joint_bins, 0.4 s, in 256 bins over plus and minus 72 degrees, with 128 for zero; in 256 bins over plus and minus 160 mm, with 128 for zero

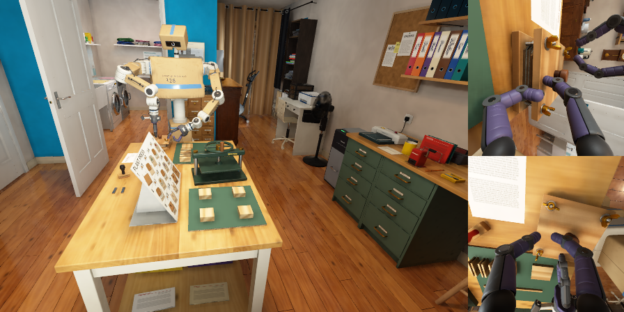R joints 87 23 -114 93 -65 -5 -16, 380 -211 912, 0 -1 -100, -100 8 0, 16, tips 0 -17 146, 0 16 147. L joints 51 5 -110 60 1 19 -127, 341 -121 869, 2 -90 -43, 0 -43 90, 0, tips 0 2 147, 0 -11 108. Torso joints 619. Base. Camera 1986 -213 1464, -85 32 -41, 33 94 5

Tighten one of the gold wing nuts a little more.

133 137 115 135 139 129 49 19 128 130 128 128 126 128 128 128 128 128 128 128 128 0 128 127 127 128 128 128 128 128 128 128
